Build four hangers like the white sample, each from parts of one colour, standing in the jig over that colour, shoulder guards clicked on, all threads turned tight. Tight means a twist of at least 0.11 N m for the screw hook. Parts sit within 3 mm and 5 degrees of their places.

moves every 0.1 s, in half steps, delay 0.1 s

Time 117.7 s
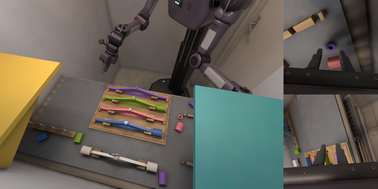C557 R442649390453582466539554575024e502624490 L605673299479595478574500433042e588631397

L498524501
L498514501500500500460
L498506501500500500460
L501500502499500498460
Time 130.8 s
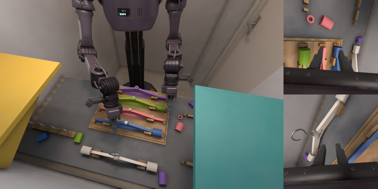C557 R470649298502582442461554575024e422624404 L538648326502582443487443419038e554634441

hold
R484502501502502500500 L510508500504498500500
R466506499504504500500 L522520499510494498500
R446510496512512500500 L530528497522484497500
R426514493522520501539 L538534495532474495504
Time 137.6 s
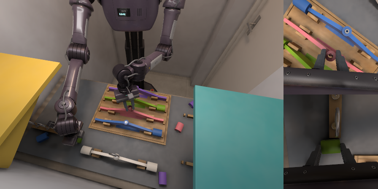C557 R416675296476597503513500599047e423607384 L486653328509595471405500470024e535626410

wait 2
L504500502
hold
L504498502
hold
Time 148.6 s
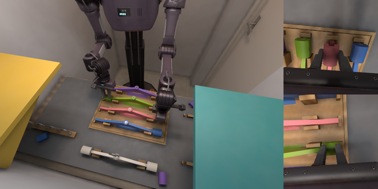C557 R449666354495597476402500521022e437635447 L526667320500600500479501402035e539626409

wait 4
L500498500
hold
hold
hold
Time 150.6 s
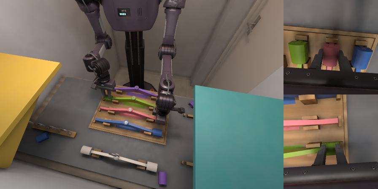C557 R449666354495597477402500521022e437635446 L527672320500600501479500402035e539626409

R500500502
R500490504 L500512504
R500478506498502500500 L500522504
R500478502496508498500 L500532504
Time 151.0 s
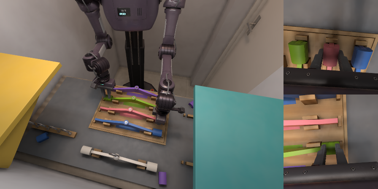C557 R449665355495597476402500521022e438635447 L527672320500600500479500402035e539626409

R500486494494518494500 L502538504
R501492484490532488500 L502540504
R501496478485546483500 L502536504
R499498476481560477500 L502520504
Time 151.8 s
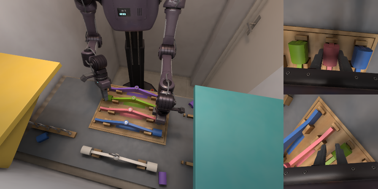C557 R448660348500590457443535575022e421634450 L527672320500600500479500402035e539626409

R499494484481560463500
R497494486483550467500
R498494488487540474500
R498494488491528482500
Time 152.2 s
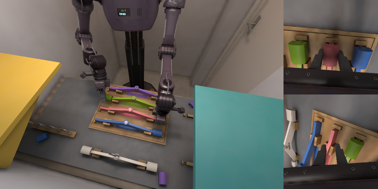C557 R448659344502584446490554584022e404629451 L527672320500600500479500402035e539626409

R498494490494518490500
R500496494496508496500
hold
hold
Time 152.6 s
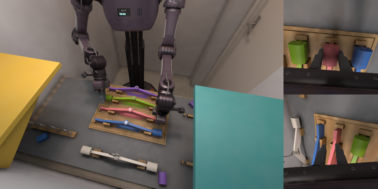C557 R447658342501581442504558581022e399627449 L527672320500600500479500402035e539626409

hold
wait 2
R504500504
hold
hold
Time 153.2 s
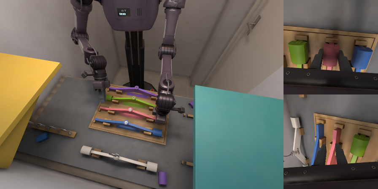C557 R448658342502582442504558582022e399627449 L527672320500600500479500402035e539626409

R500500502
hold
L500500504
L500498504
L500494504
L502494502
hold
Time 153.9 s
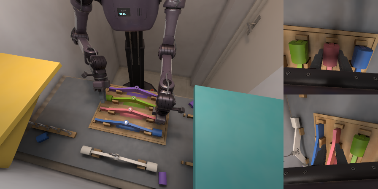C557 R448659342501582442504558582022e399627449 L526672320500600500479500402035e539626409

L502500502
L500504502
hold
hold
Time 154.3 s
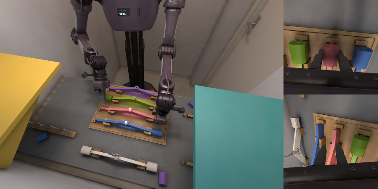C557 R448659342501582442504558582022e399627449 L527672320500600500479500402035e539626409

hold
L502514502
L502526502
L502534502
L502542502
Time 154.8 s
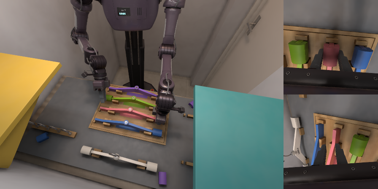C557 R447658343502581442504558581022e399627449 L527672320500600500479500402035e539626409

L502544502
L502540502
L502524504
L502506504
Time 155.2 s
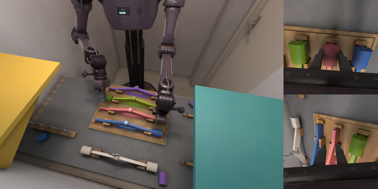C557 R447658343502581442504558581022e399627449 L527672320500600500479500402035e539625408

L502502504
hold
hold
hold
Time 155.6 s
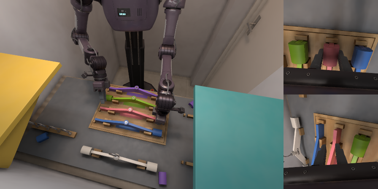C557 R448659342501582442504558582022e399627449 L527672320500600501479500402035e539626409

L500498502
L502494502
L504494502
L506496502
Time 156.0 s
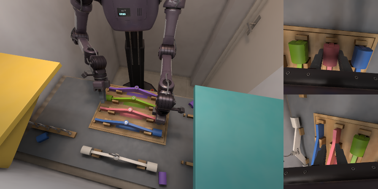C557 R448659342501582442504558582022e399627449 L527672320500600500479500402035e539626409

L506500502
L506504502
hold
hold
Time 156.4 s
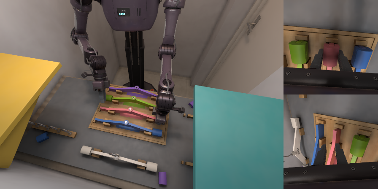C557 R447658342502582442504558582022e399627449 L527672320500600500479500402035e539626409

hold
L506514502
L506526502
L506534502
L506542502
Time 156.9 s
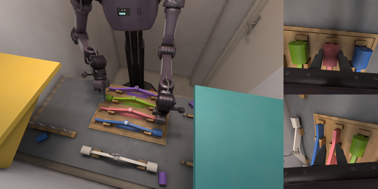C557 R447658343502581442504558581022e399627449 L527672320500600500479500402035e539626409

L506544502
L506540502
L506524502
L506506502
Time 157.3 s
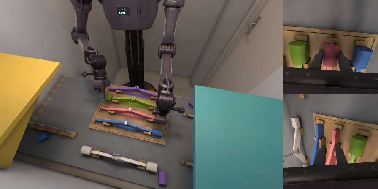C557 R447658343502581442504558581022e399627449 L527672320500600500479500402035e539625408

L506502502
hold
hold
R502498504500500500500
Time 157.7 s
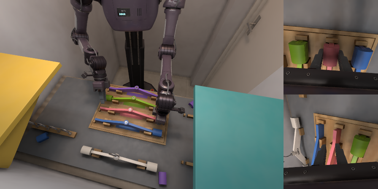C557 R447659342502582442504558582022e399627449 L527672320500600501479501402035e539626409

hold
hold
L506498502
L504494502
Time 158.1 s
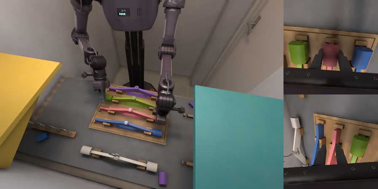C557 R447659342502582442504558582022e399627449 L527672320500600500479500402035e539626409

L500494502
L496494504
L496500504
L498506504
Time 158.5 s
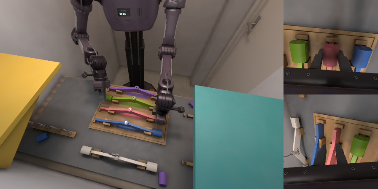C557 R448659342502582442504558582022e399627450 L526672320501600500479500402035e539626409

hold
hold
L498514502
L498526502
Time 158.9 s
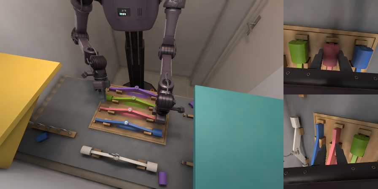C557 R448659342502582442504558582022e399627450 L526672320500600500479500402035e539626410

L498534504
L498542504
L498544504
L498540504
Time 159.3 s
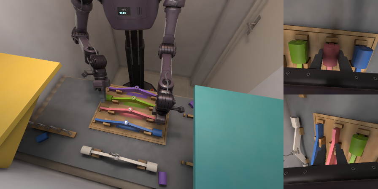C557 R448658343502581442504558581022e399627449 L526672320500600499479499402035e539625408

L498524504
L498506504
L498502504
hold
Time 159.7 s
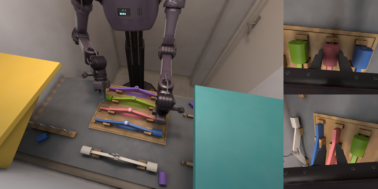C557 R448659342502582442504557582022e400628449 L526672320500600501479501402035e539626409

hold
hold
L498498504
L498494504
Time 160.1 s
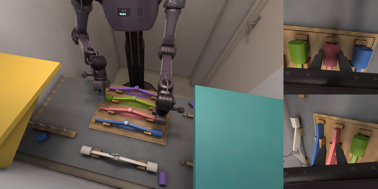C557 R448659342502582442504558582022e399627450 L526672320500600500479500402035e539626409

L500494502
L502496502
L502500502
L502504502
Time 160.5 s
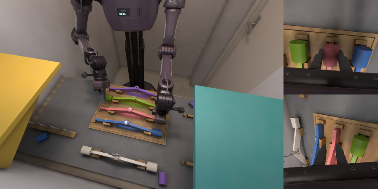C557 R447659342502582442504558582022e399627450 L526672320500600500479500402035e539626409

L502504502
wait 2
L500498502
L500496502
L500492502
L500488502
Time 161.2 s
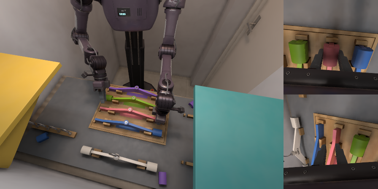C557 R448659342502582442504558582022e399627450 L526672320500600500479500402035e539626409

hold
L502496502500500502500
hold
L500498502
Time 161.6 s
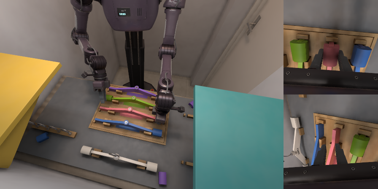C557 R448659342502582442504558582022e399627450 L526671320500600500479500402035e539626409

hold
L500502502
L500506502
L500506502
L500504502
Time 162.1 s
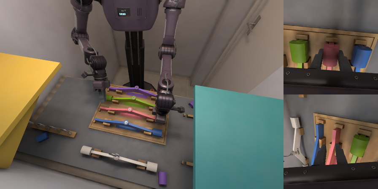C557 R448659342502582442504558582022e399627450 L526672320500600500479500402035e539626409

hold
hold
L500500502500500500513
hold
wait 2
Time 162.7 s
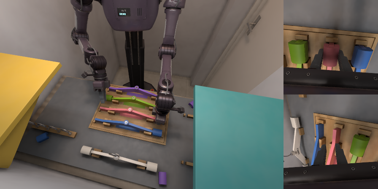C557 R448659342502582442504558582022e399627450 L526672320500600500479500402035e539626409

hold
L502500502
hold
hold
L502490504
